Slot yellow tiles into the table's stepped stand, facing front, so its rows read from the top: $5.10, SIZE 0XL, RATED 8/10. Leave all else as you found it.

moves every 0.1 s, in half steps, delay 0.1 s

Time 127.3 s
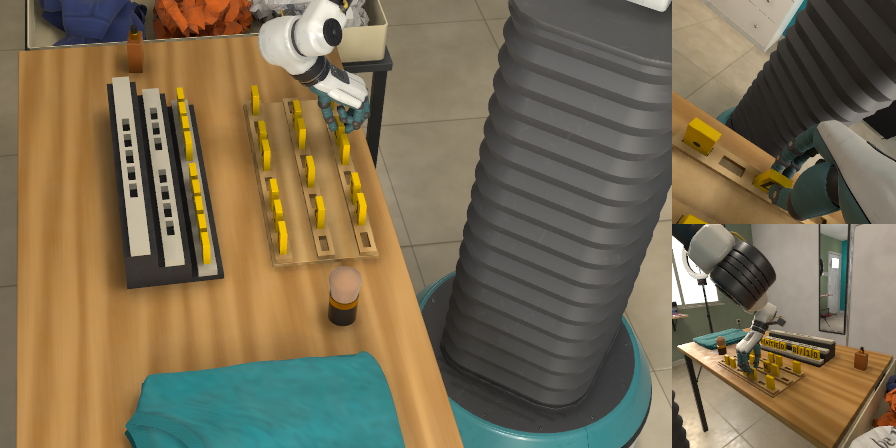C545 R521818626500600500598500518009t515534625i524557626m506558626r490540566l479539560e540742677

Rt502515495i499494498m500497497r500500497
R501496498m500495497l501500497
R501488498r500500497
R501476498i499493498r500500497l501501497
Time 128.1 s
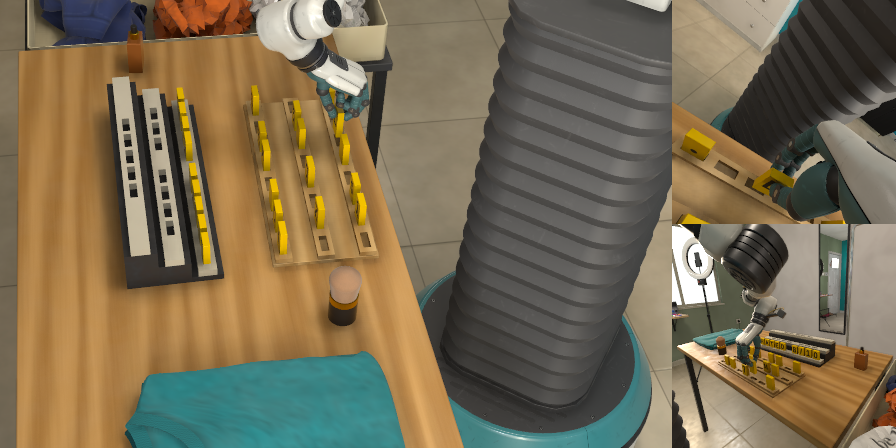C545 R520809626500600500599500514006t515536624i524557626m507558625r490540560l479540555e532731682

R403442459506596500500r500501498l500501498
R387470453507612502500
R379490455507622504500
R380498459508622506500i498493497m499495498r499501499l500501498
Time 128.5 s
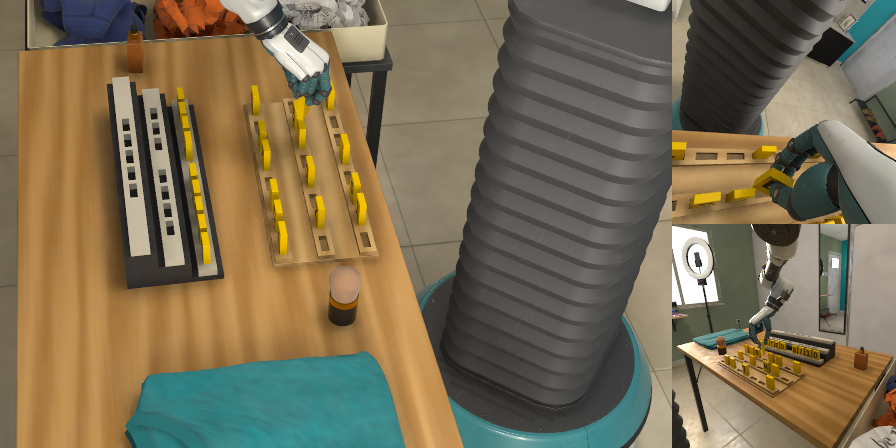C545 R502797619501600505588501453006t515536624i524557626m507558625r490541558l479541553e519711681

R388500467508614508500
R396500473506608509500
R406500481504600509500r500501499
R415502489503592512500
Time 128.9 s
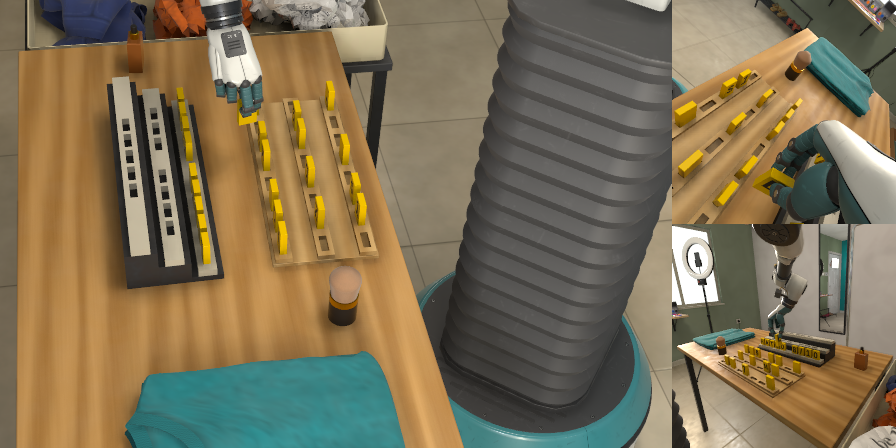C545 R478797612503599510526509404006t515536624i523557625m506558625r490542557l478542551e518711679

R420502496503588512500
R427502504501586510500
R427502513499586511500
R430502526497586511500
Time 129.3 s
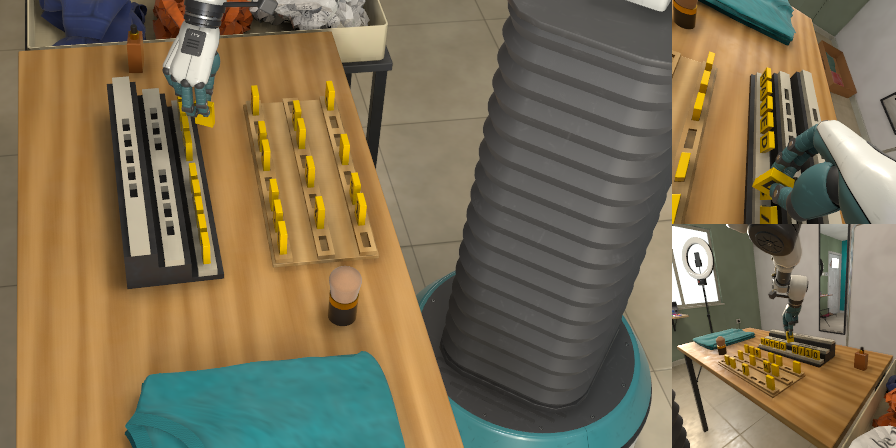C545 R461798610504599510463511408006t515536624i523557625m506558625r490542556l478542551e521717679

R434502542495588512500
R436502556492588510500
R446504563492580508500
R456504563491570506500
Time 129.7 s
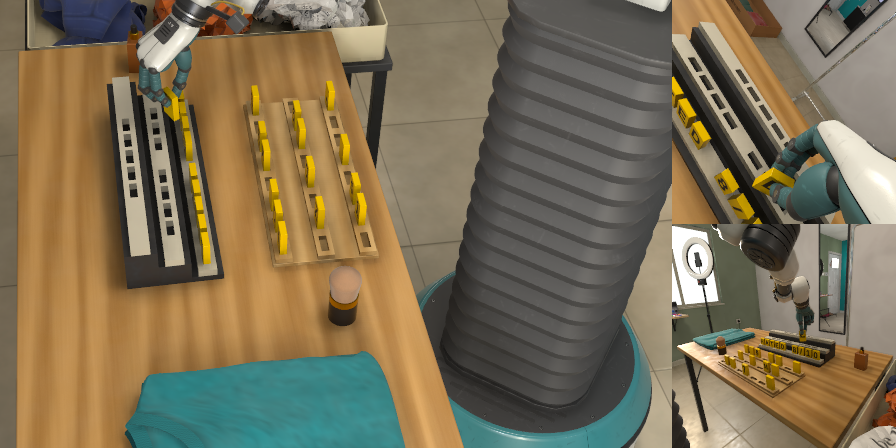C545 R449799616503600506420506440006t515536624i523557625m506558625r490542556l478542551e525724679

R472510544495546505500
R487516522497522503500
R500518506
R502514499
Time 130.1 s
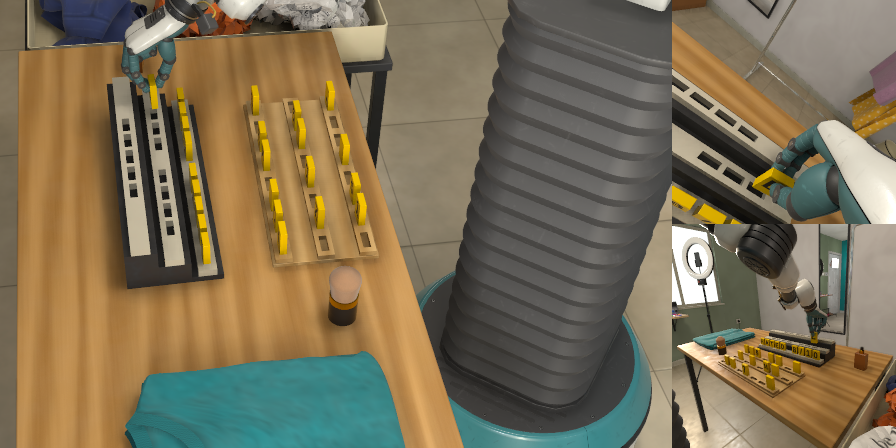C545 R440802627501600499402500478006t515536624i523557625m506558625r490542556l478542551e527728678

R503506497502500501500
hold
hold
hold
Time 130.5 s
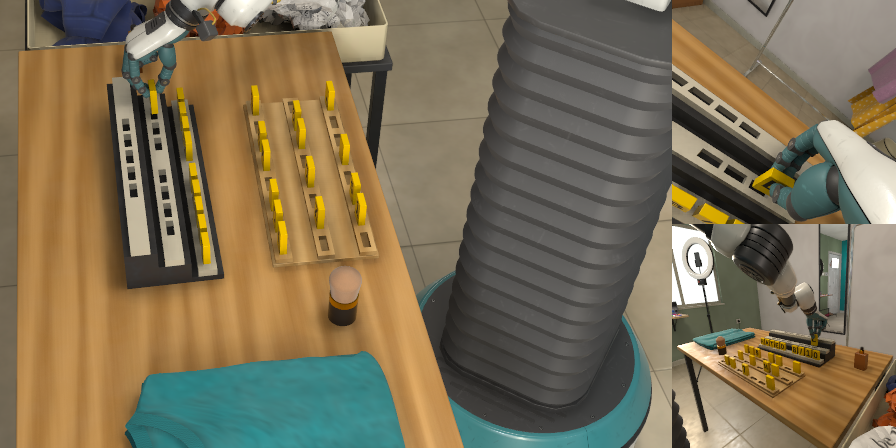C545 R440804627500600500402500479006t515536624i523557625m506558625r490542556l478542551e528731676

hold
hold
R504496501
hold
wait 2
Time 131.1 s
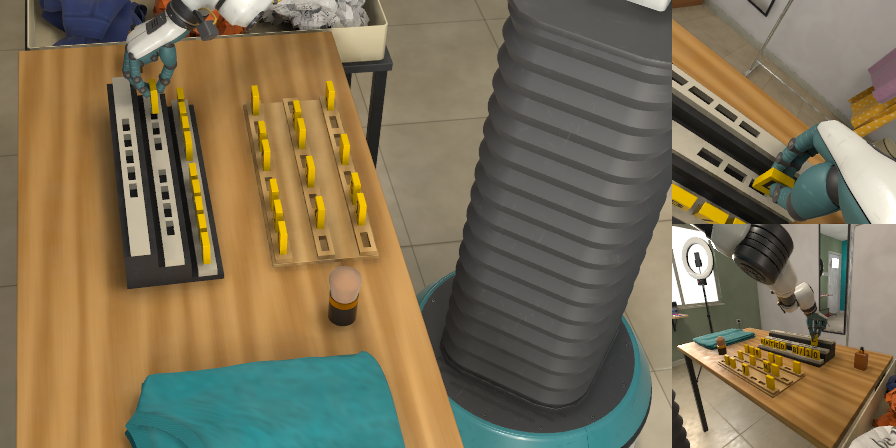C545 R440804627500600500402500479006t515536624i523557625m506558625r490542556l478542551e528730677

R502498499498500501500
R501502502497504503500
R501506504495508503500
R502508501495506503500
R504506499
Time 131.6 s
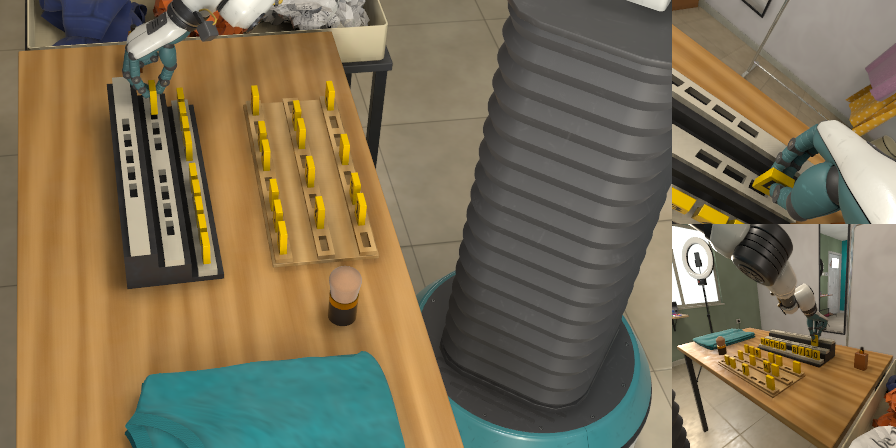C545 R440805628499600497402498482006t515536624i523557625m506558625r490542556l478542551e529731677

R504504499498502501500
R502504499
R502506499500500500500
R501506498
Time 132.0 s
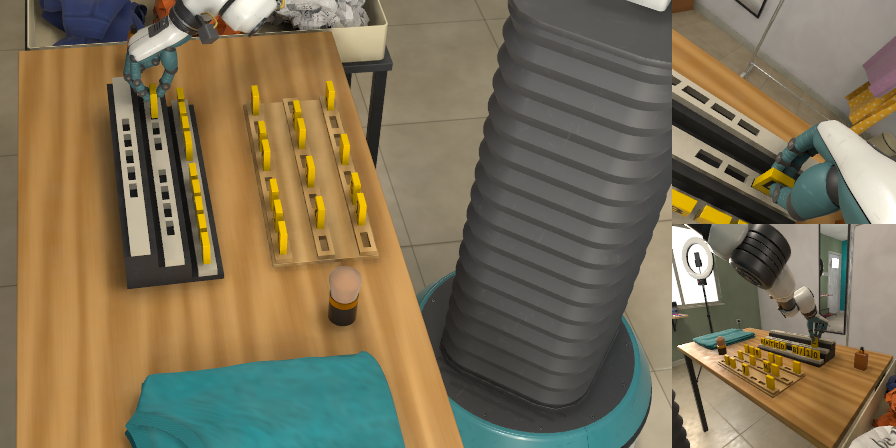C545 R440807628498600495401497483006t515536624i523557625m506558625r490542556l478542551e530733676

R501506498
R501506498
R504506499
hold
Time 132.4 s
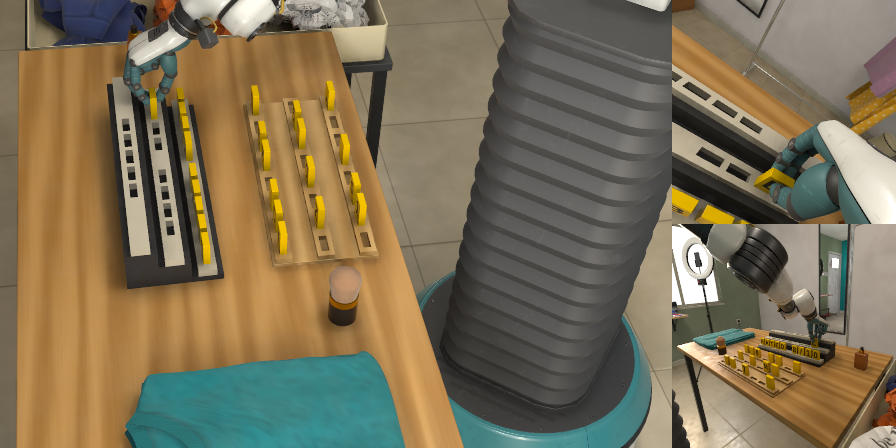C545 R440809628498600495402497483006t515536624i523557625m506558625r490542556l478542551e531735675

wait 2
R502496499t501506498i500496499m500498499
R502498499t501500500i500499500m500499500
Rt500498500i500502500m500502500
Rt500496500i500504500m500504500
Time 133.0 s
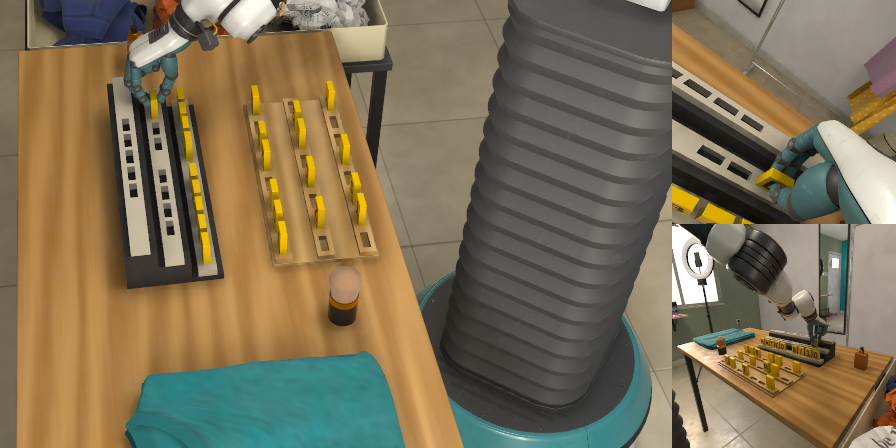C545 R440810628498600495402497483008t515535624i524558626m506559625r490542556l478542551e531735674

R502494499i500504500
R502492499t500498500i500503500r500500501l500500501
R502482499t500499500i500502500r500500503l500498504
R502470499t500497500i500503500m500502500r500499503l501497504
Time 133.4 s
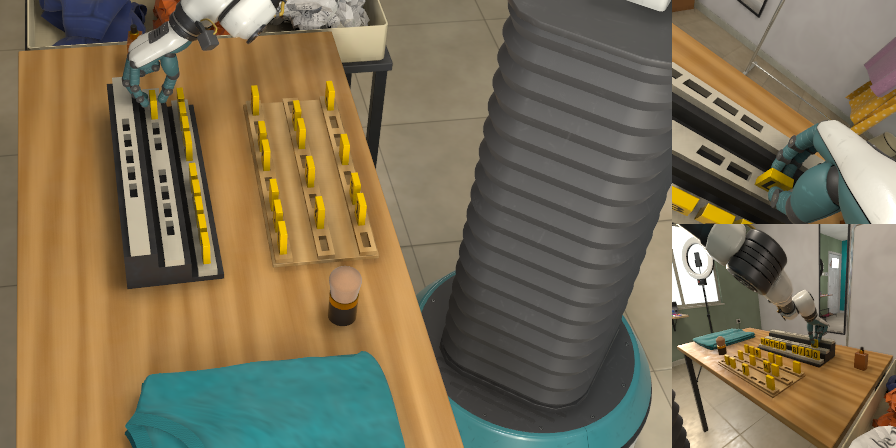C545 R440809628498600495402497483015t515532624i524562626m506562625r490542556l478542551e531735674

R502448499r500498507l500499504
R502430499m500502500l500500502
R502420499r500500504l500500502
R504424501r500500502
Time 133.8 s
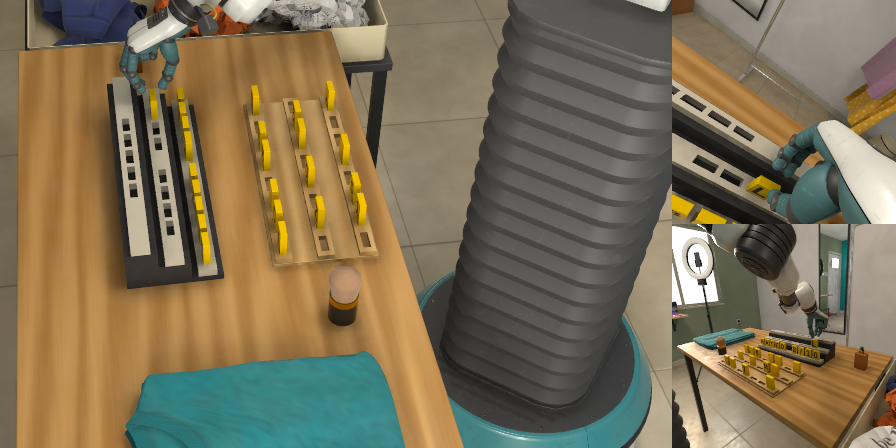C545 R440800628497600495402497483020t515529624i524565626m506564625r490540563l478540555e527726680

R505450503506496498500r500500502l501500502
R507482511514490496500
R513508528531476492500l500500502
R520522544548460487500l500500502
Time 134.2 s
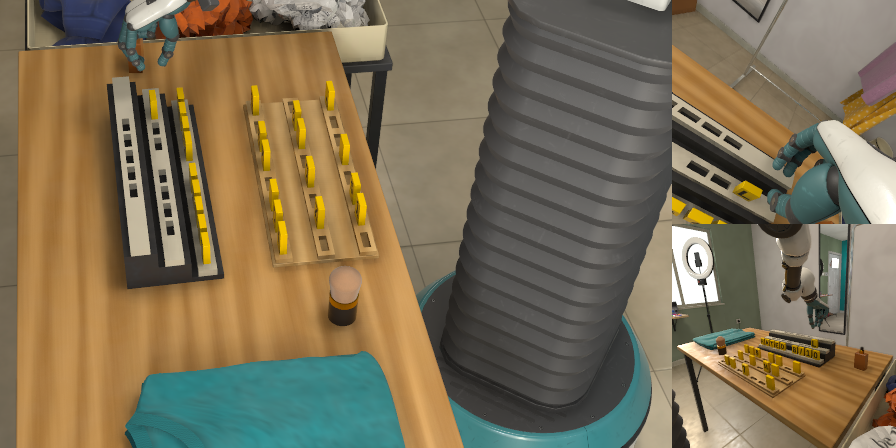C545 R440791629498600498402498481021t515529624i524565626m506565625r490540565l478539557e520708684

R531530550553448480500
R538530544549442473500
R543528538546438470500
R548526527539430467500
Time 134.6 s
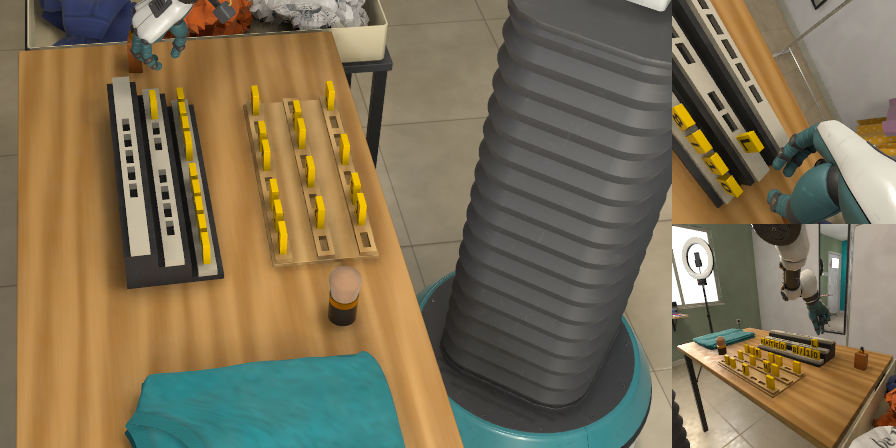C545 R445797640505594534415522452021t515529624i524565626m506565625r490540566l478540559e521712683

R552524518534422462500
R556522508526414458500
R557522498518410456500
R556518485507406457500
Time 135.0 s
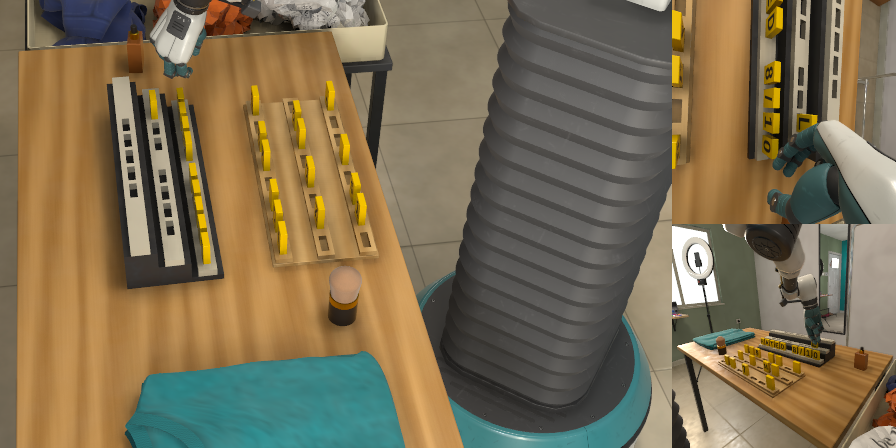C545 R456802645502581559461555426021t515529624i524565626m506565625r490540566l478540559e523720680

R558516475497400455500
R557512465487396458500
R556510454475396459500
R554506445468398463500
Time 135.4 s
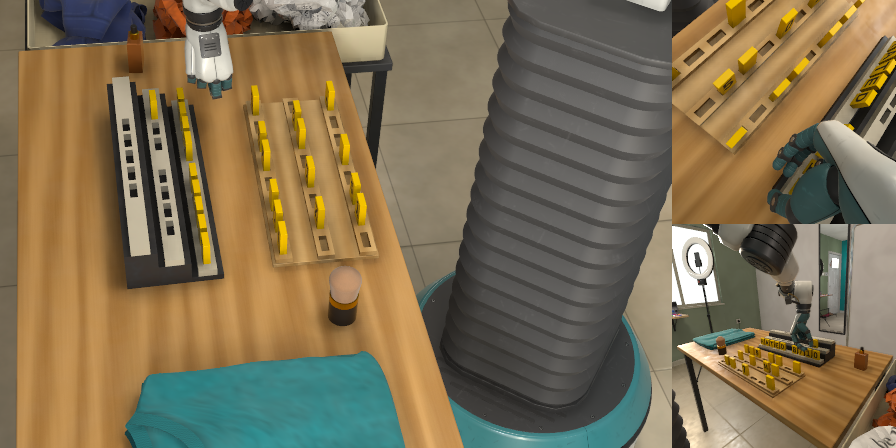C545 R467807640486583554535555424021t515529624i524565626m506565625r490540566l478540559e524726675

R552504437458400465500
R553498433451402469500
R554492428445404473500
R551486427443412478500
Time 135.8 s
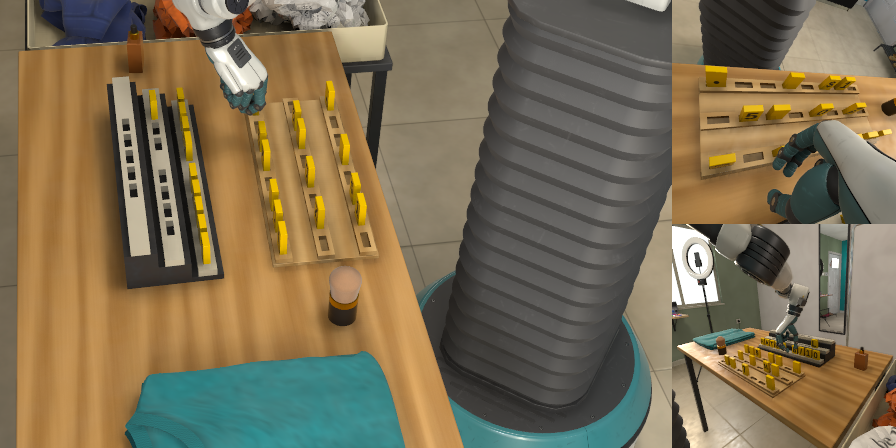C545 R478809626483597515589521460021t515529624i524565626m506565625r490540566l478540559e524731668

R548482430441422480500
R538484447450440484500
R525488469469464492500
R512494484486484495500
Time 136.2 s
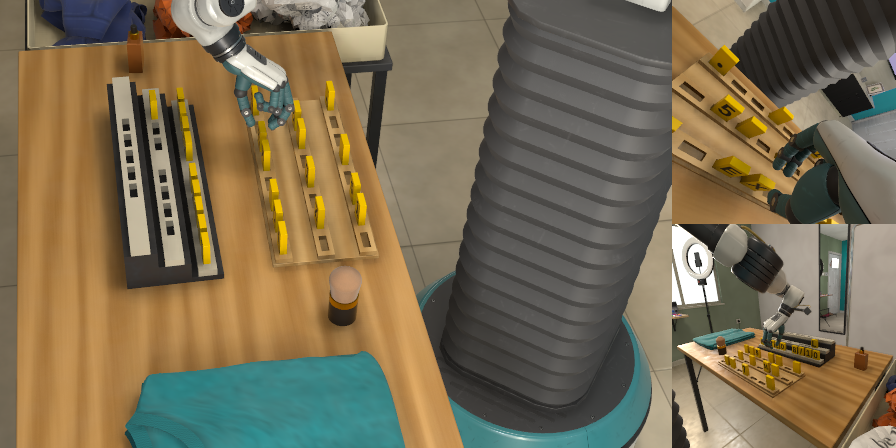C545 R488806611502596471599501511021t515529624i524565626m506565625r490540566l478540559e525735662

R505500495496494499500
R504508499
R502514499
R502520499
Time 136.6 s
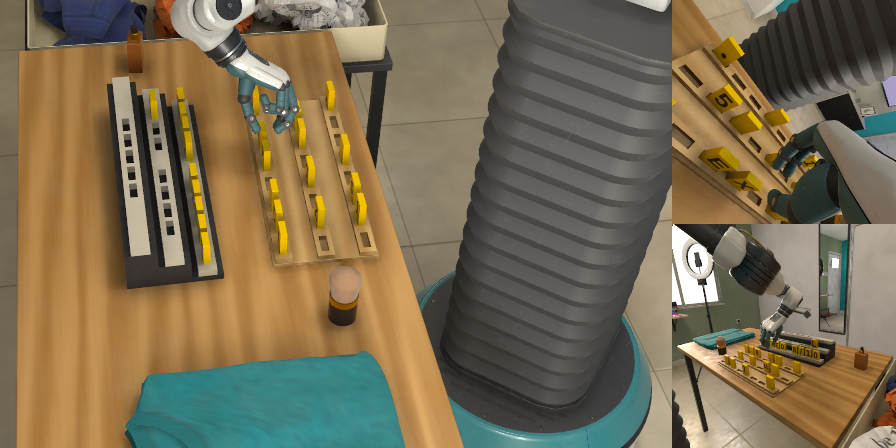C545 R490806609506593464598500518021t515529624i524565626m506565625r490540566l478540559e525736660

R502520499
R502516499
R502506499
hold
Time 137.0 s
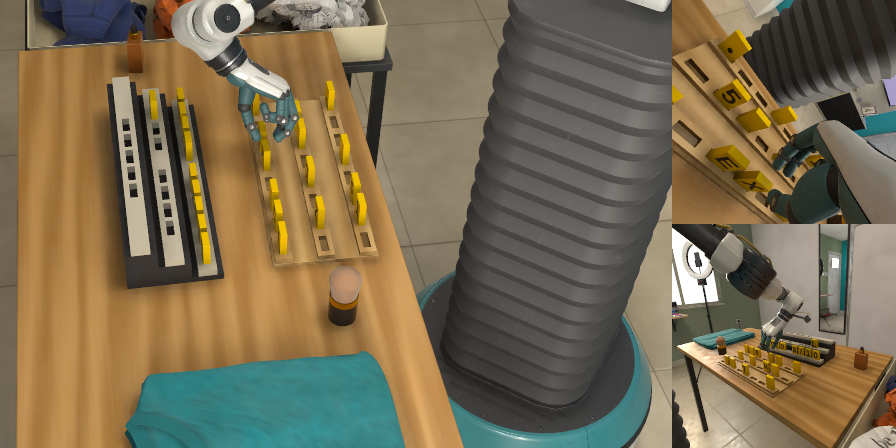C545 R490811609506593465598500518021t515529624i524565626m506565625r490540566l478540559e526739657

R502498501
hold
hold
hold
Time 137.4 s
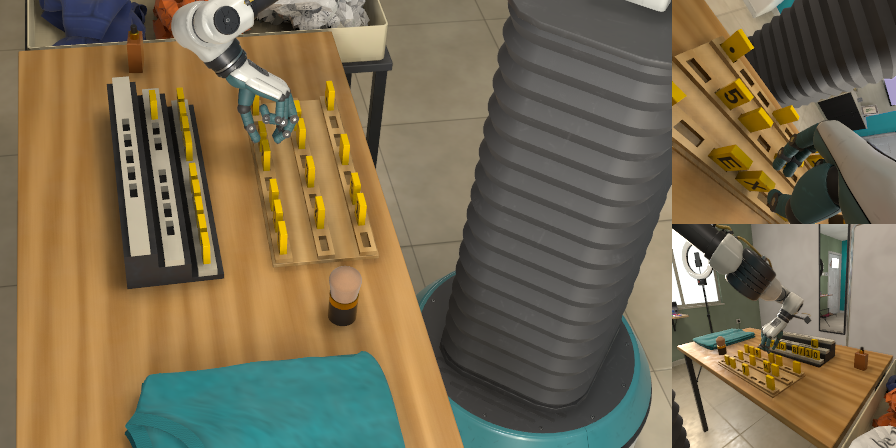C545 R490811609506593465598500518021t515529624i524565626m506565625r490540566l478540559e527739656

R504506499
R504518499t500504500i500494500m500495500
R504526499
R502524499i500494500
R502518499t500503500i500494499m500495500
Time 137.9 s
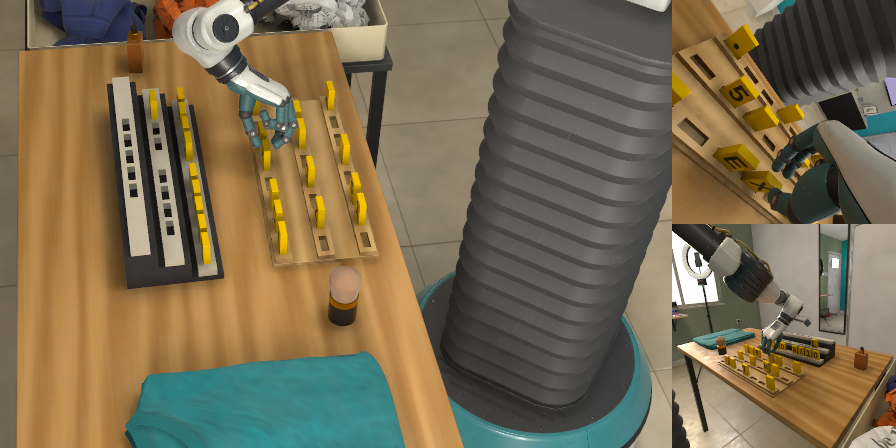C545 R490814609506593465598500518017t515531624i524562626m506563625r490540566l478540559e527741654

R502510499t500503500i500494499m500495500
R502504499t500503500i500495500m500495500
Rt501500500i499500500m500499500
Rt501506498i499498499m500499499
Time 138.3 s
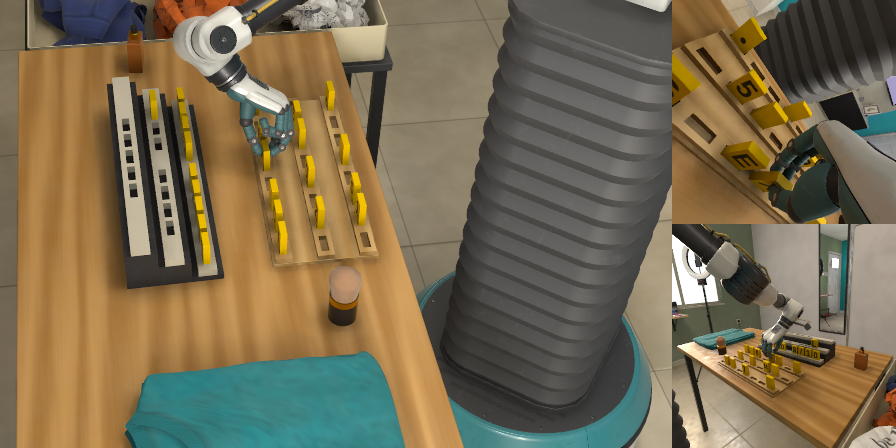C545 R490818609506593465598500518009t514533624i524556625m506557625r490540566l478540559e528742651

Rt502511497i499496498m500497498r500500497l501500498
R502494499t501514495i499494497m499495497
R502488499t501512496r500500497l501500497
R502476499t501512496i499493497m499494497r500500497
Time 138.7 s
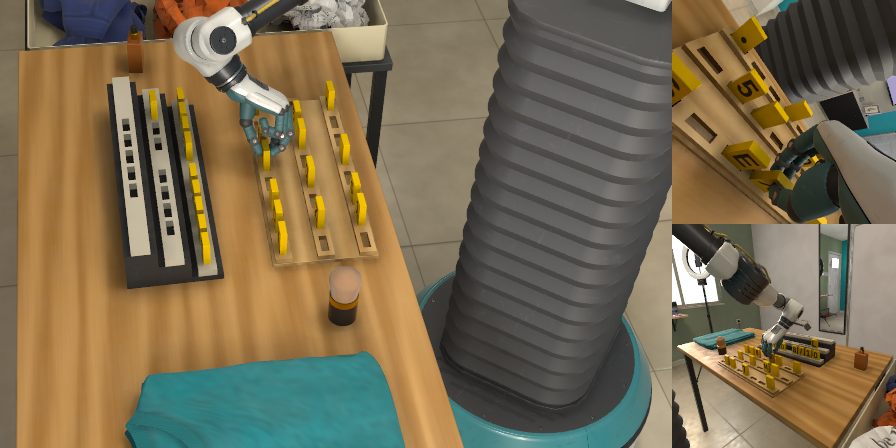C545 R490819609506593465598500518007t515535624i524556625m506557625r490540564l479540558e528742651

R499448498500504500500m500494498l500500498
R491420496502514499500r500500497l500500498
R465406486502538499500
R440410474501564498500i498493498r500501497l500501498
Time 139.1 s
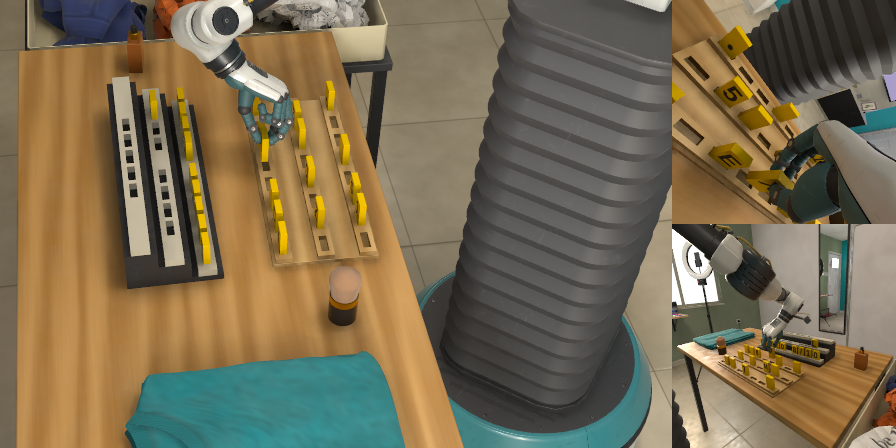C545 R488809608505594465599500514006t515535624i524556625m506557625r490540561l479540555e526738658

R418436461503588497500
R402462455504604499500r500501497l500501498
R400482456505612503500
R403490461505612505500
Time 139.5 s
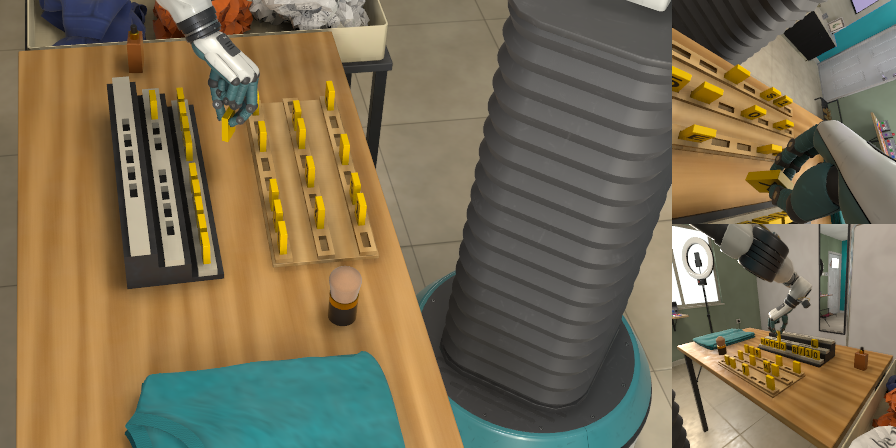C545 R472796601487595471590500457006t515535624i524556625m506556625r490541558l479541553e520728662

R413494469505606505500r499501499l500501498
R425494474503598505500
R436494484503594505500
R444496490503590505500
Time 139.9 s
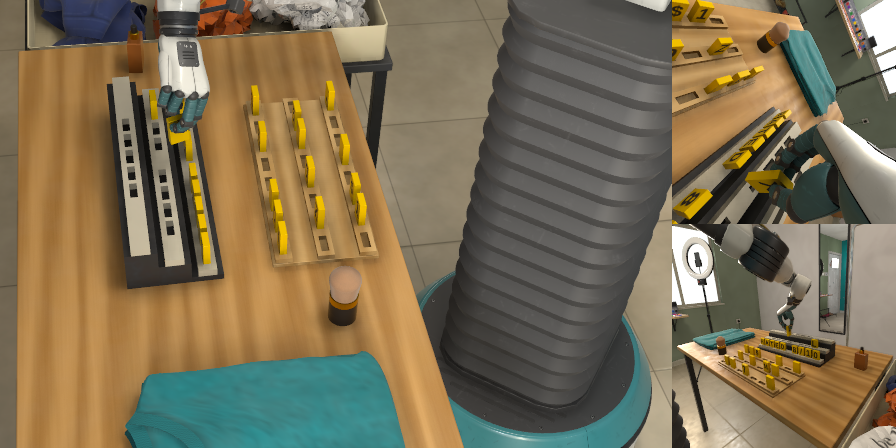C545 R454795596471595490544504411006t515535624i524556625m506556625r490542556l478541551e520729663

R452496498504588507500
R461496508504586507500
R469494516502586508500
R480494526502584508500
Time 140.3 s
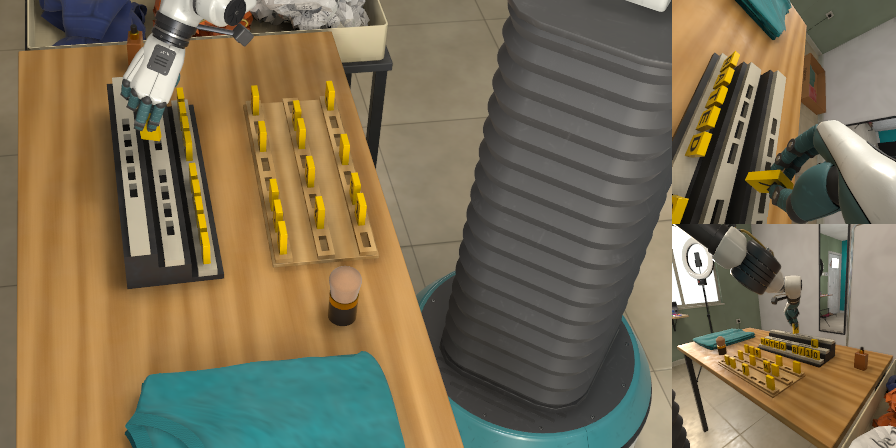C545 R442795596470594515474507404006t515535624i524556625m506556625r490542556l478542551e525736658

R490496540502586508500
R499498552502586506500
R509504566500588506500
R515512575498588507500
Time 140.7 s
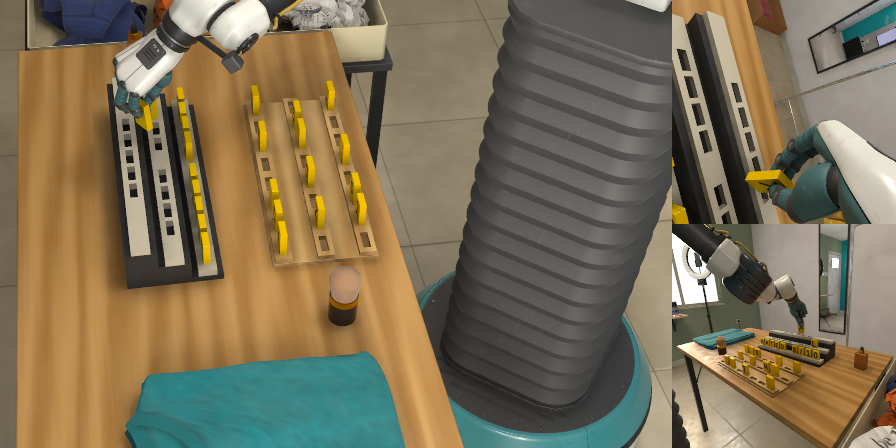C545 R439794604482593531423506436006t515535624i524556625m506556625r490542556l478542551e529742655

R516530562499568504500
R514544538501540502500
R508542516500518500500
R505526503500506500500
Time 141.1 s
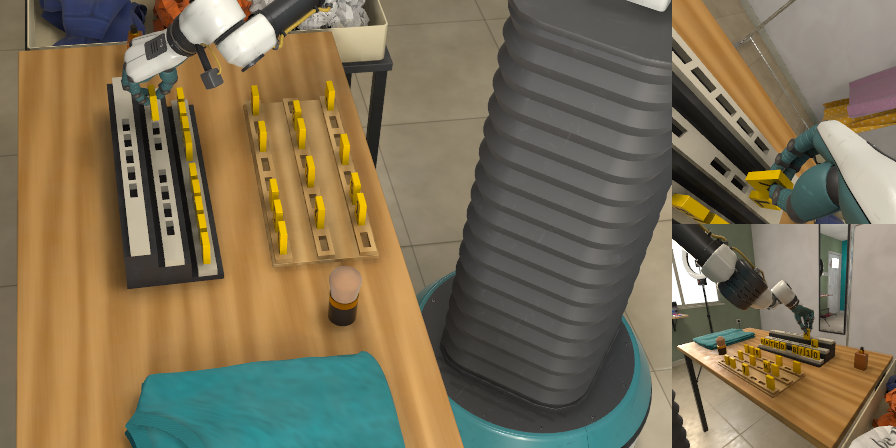C545 R441800616495594535402503479006t515535624i524556625m506556625r490542556l478542551e532745653

R502510499
hold
hold
hold
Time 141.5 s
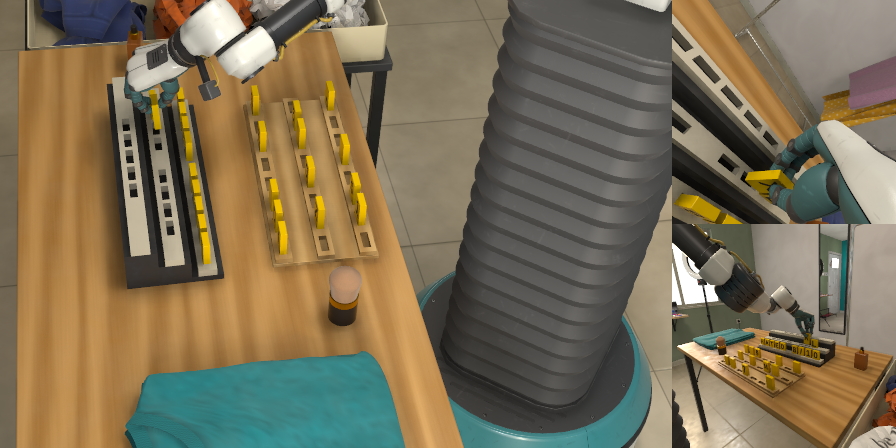C545 R442804617496594535402503482006t515535624i524556625m506556625r490542556l478542551e533746651

R502498501503500503500
R502502501504500507500
R504508501503500510500
R504508499502498508500t500511497r500501500
R504506499
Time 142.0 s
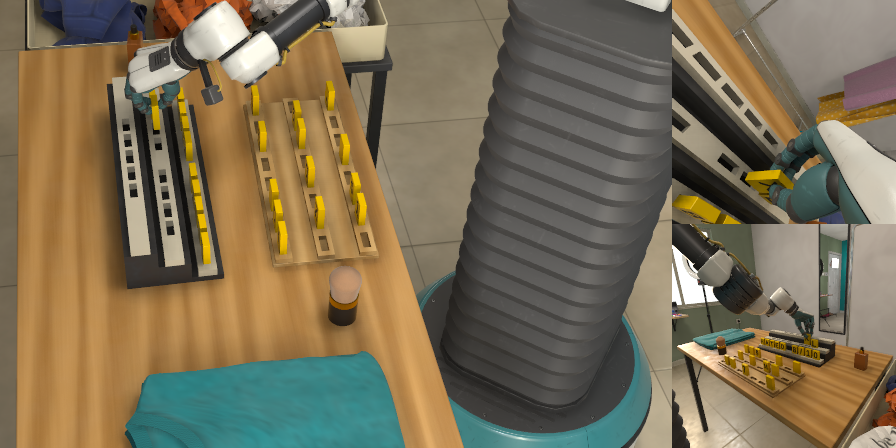C545 R442805617492593536402499482006t515535624i524556625m506556625r490542556l478542551e534747651

R502504499
R502504499
R502506499
R502506499
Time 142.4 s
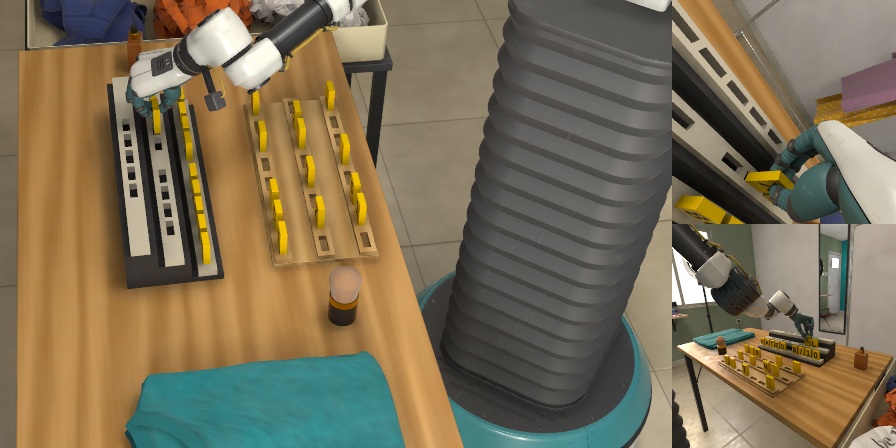C545 R442807617491592537402498481006t514534624i524555625m506556625r490543556l478542551e535748650

R502508501
R502508501
R502504499
R502500499
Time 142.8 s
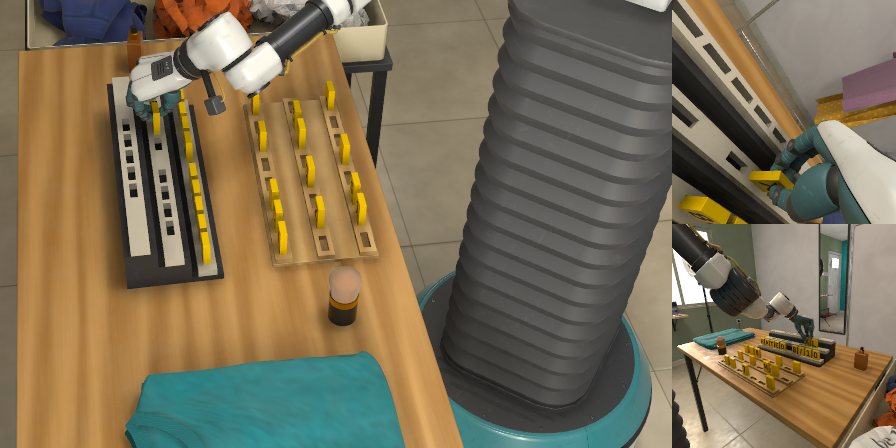C545 R442809617490592537402497481006t514534624i524555625m506556625r490543556l478542551e536749649

hold
hold
R504498499t501509498i499495499m500495498
Rt500503499i500498499m500498499
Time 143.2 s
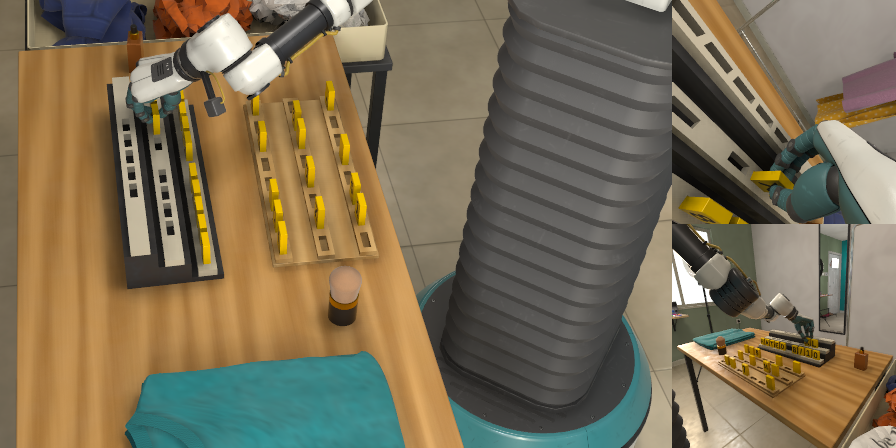C545 R442810617490593537402497481006t514534624i524555625m506556625r490543556l478542551e536749649

R502498499t500499500i500501500m500501500
Rt500497500i500503500m500503500
Rt500496500i500505500m500505500
R502494499
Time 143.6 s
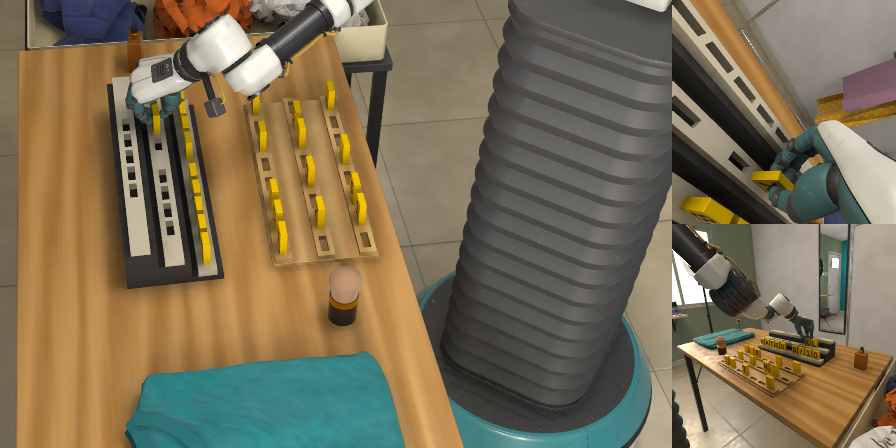C545 R442810617491592537402497481010t514532624i524557626m507558625r490543556l478542551e536749649

R502486499t500499500i500504500m500504500r500498502l500499501
R502474501t501499500i500505500m500504500r500499504l501498505
R502458501r500497505l500498504
R504446499r500499506l501499506
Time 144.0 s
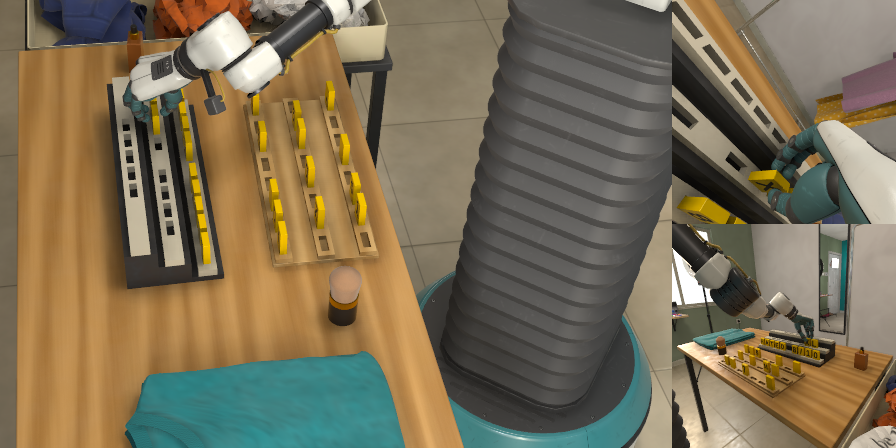C545 R442808617490592537402497481018t514530624i524562625m507563625r490541558l478541552e535748650

R510452497500492500500
R517470495498480501500r500501503l501500504
R533490493498460499500r500500502
R547500492498442499500r500500502
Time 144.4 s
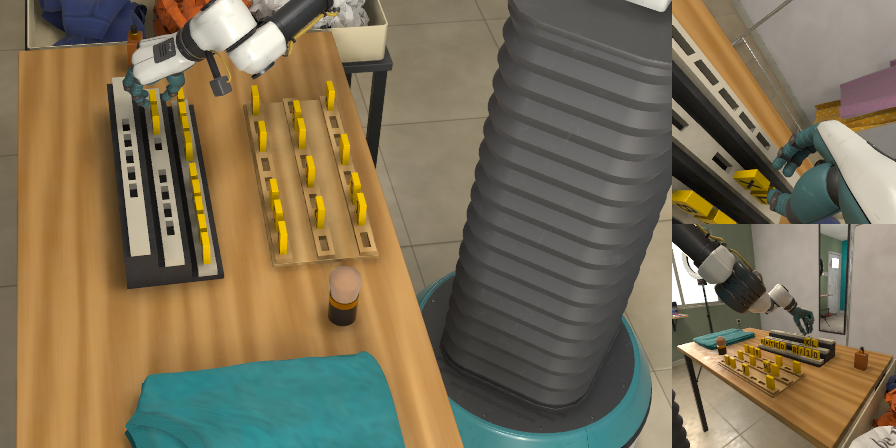C545 R443800617488593536403497475021t515529624i524565625m507565625r490540564l479540558e534746658

R561506488499426498500
R571508486497414497500
R576510482497404495500
R578510482498400494500
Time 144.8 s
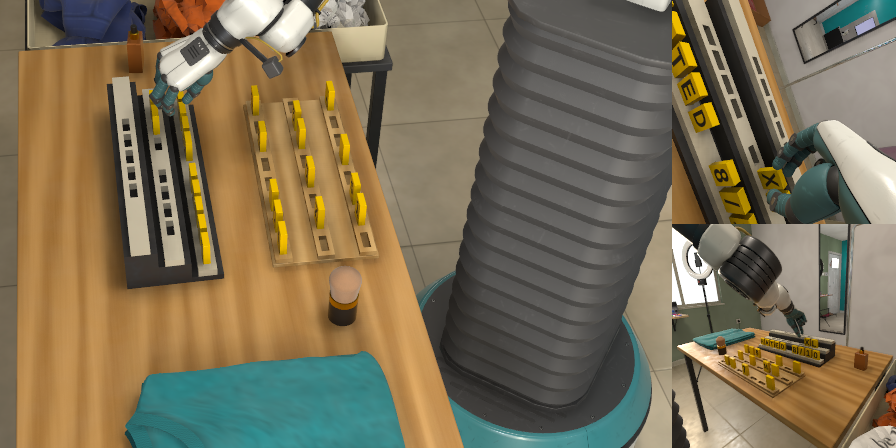C545 R454801614474593525427498431021t515529624i524565625m507565625r490540566l479540559e535737678

R566508485499414496500
R550506487497434497500
R541504489497444497500
R535502491499450498500
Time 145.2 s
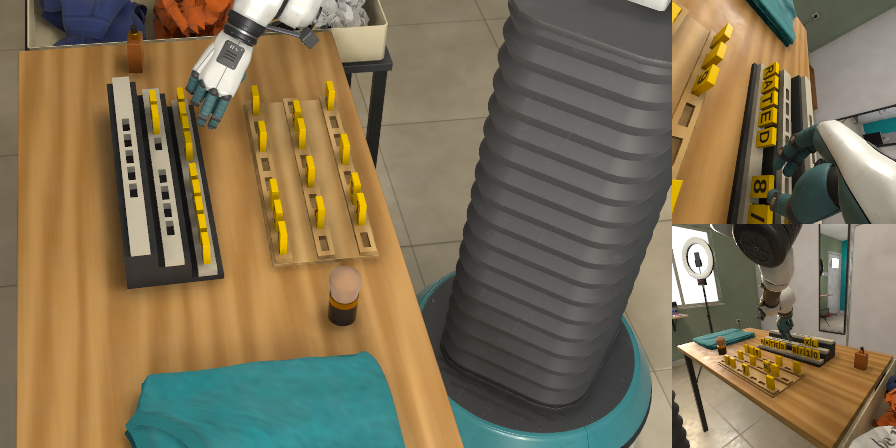C545 R466804611467594508475499403021t515529624i524565625m507565625r490540566l479540559e530722688

R533500493501456498500
R533502493501460498500
R531502494501460498500
R533502491501458498500
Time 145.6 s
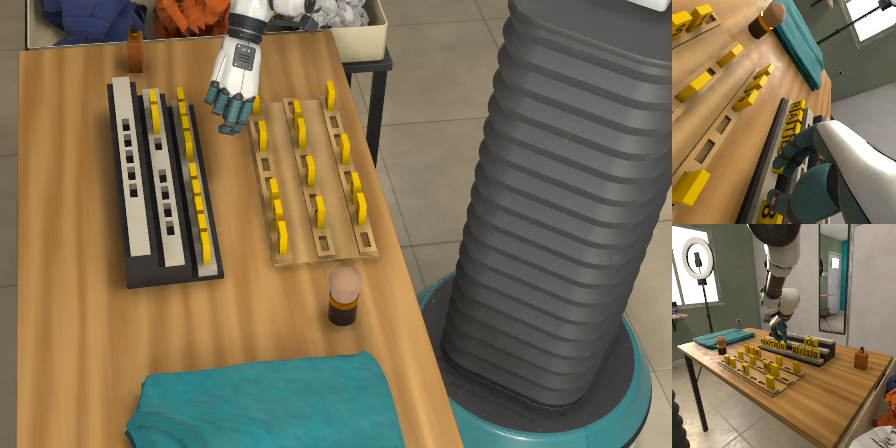C545 R474805609468595495513499401021t515529624i524565625m507565625r490540566l479540559e524713687

R536500489501454498500
R538502488501454498500
R546504486501440498500
R560508484503420497500
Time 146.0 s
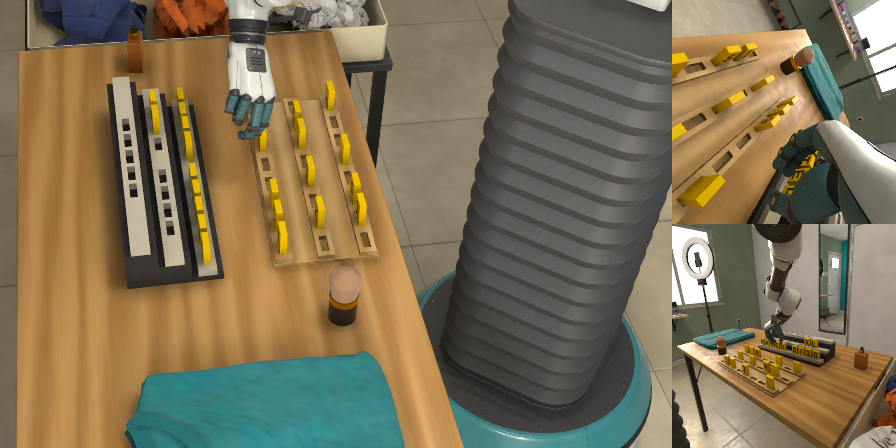C545 R481806607472595486543499410021t515529624i524565625m507565625r490540566l479540559e522711685

R569510480503406497500
R571510480504402499500
R569510480506402498500
R567512481506404500500
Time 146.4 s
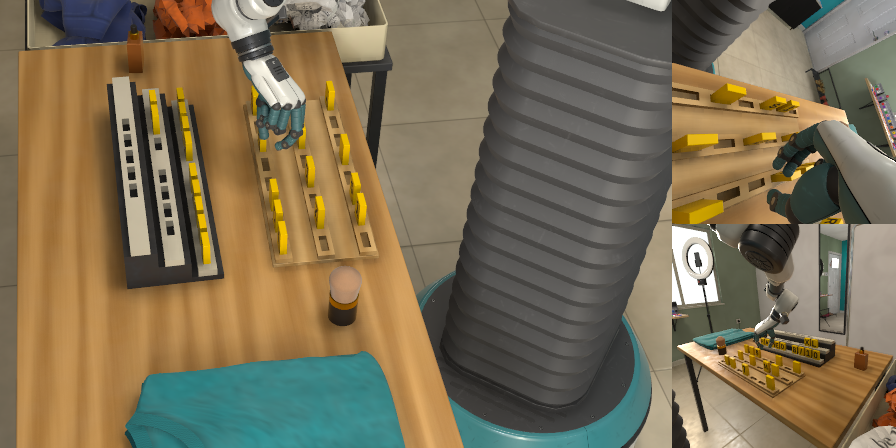C545 R495809604486596474588500452021t515529624i524565625m507565625r490540566l479540559e526727678

R563512480506410500500
R546506486506434500500
R527502491504464501500
R512500497502486501500
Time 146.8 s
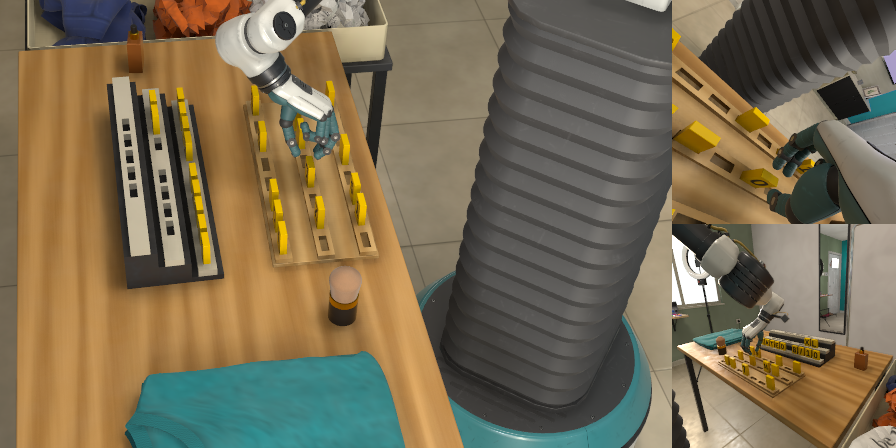C545 R508811600503596473599500512021t515529624i524565625m507565625r490540566l479540559e533744663

hold
hold
hold
R502498499
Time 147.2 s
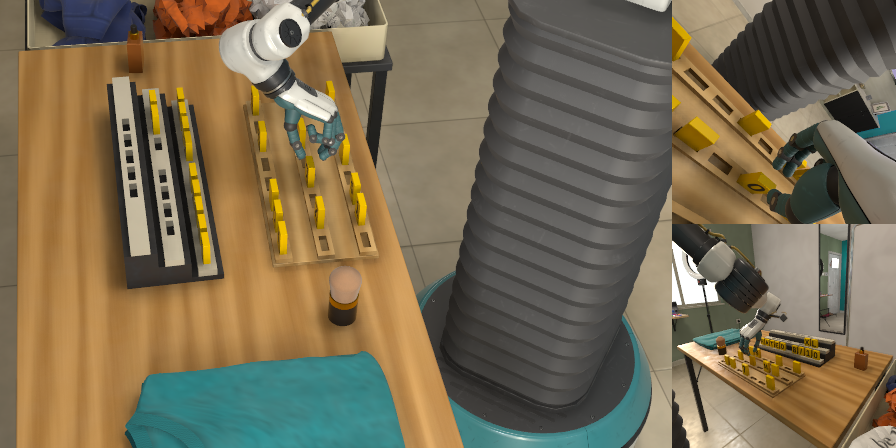C545 R509811600504596474598500518021t515529624i524565625m507565625r490540566l479540559e535745660

hold
R502500499
hold
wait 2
R500506500
